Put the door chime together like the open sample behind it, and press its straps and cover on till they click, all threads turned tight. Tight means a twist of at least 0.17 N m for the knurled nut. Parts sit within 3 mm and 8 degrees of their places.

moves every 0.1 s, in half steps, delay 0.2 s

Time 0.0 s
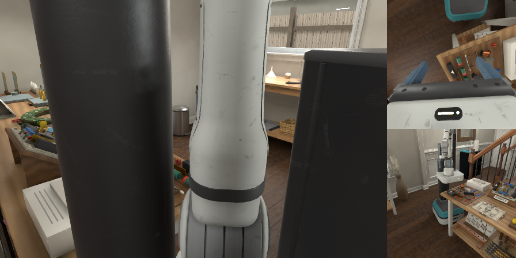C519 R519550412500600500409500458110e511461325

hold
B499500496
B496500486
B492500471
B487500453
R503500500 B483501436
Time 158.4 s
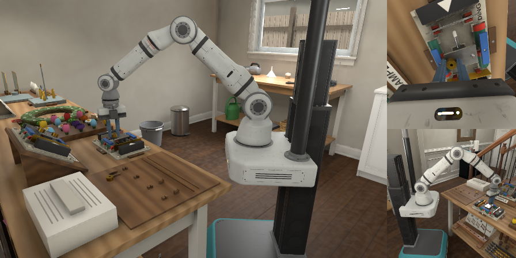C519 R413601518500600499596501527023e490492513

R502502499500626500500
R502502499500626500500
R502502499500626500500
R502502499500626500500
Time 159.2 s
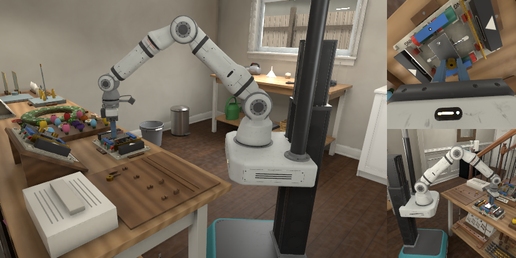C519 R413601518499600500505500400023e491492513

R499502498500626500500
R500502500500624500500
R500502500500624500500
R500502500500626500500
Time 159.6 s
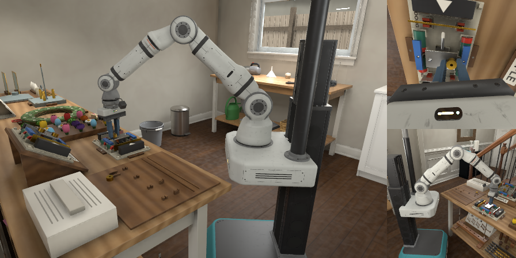C519 R413601518500600500425499434023e490492512

R500502500500626500500
R500502500500624500500
R500502500500624500500
R500502500500626500500
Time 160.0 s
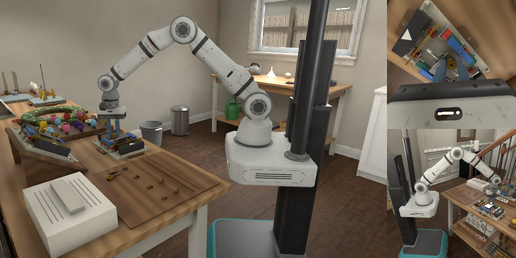C519 R413602518500600500404500528023e490492512

R500502500500626500500
R500502500500624500500
R500502500500616500510
R500502500500576500507
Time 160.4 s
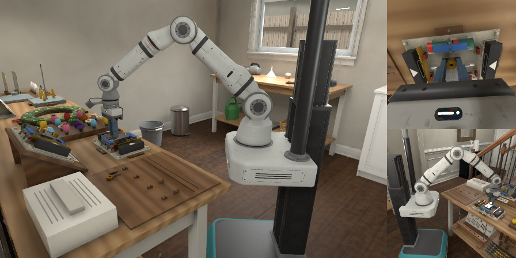C519 R413602518500600500452500588023e490492513

hold
hold
R500498500500500500500
hold
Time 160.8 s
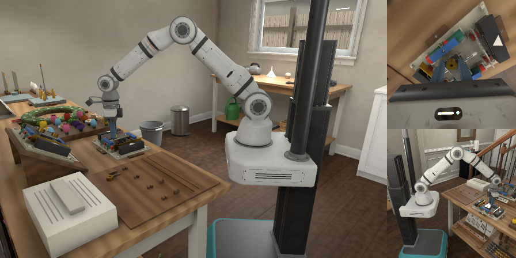C519 R413602518500600500484500599030e490492513

hold
R500500500500450500500
R500500500500400500500
R500500500500376500500
R502500499500376500500
R502500499500376500500
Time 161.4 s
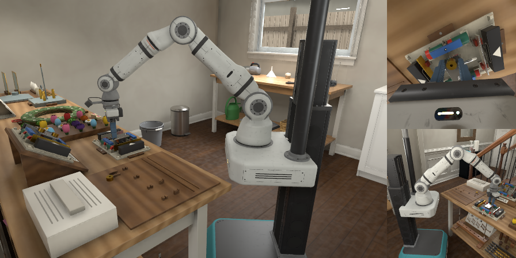C519 R413602518500600500443500582030e490492512

R500498500500376500500
R501498502500374500500
R501500502500374500500
R500500500500376500500
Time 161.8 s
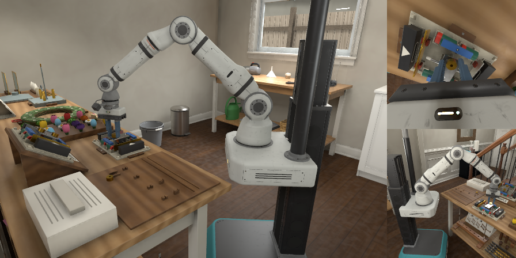C519 R413602518500600500400500495030e490492512

R500500500500376500500
R500500500500374500500
R500500500500374500500
R500500500500376500500
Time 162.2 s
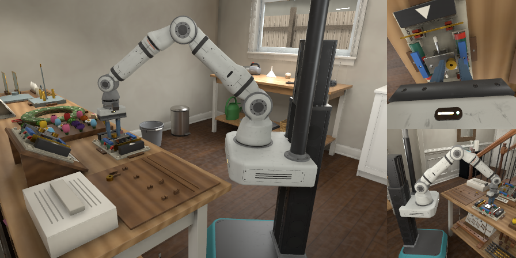C519 R413602518499600500441499419030e490492512

R500500500500376500500
R501498502500376500500
R501498502500374500500
R500500500500374500500
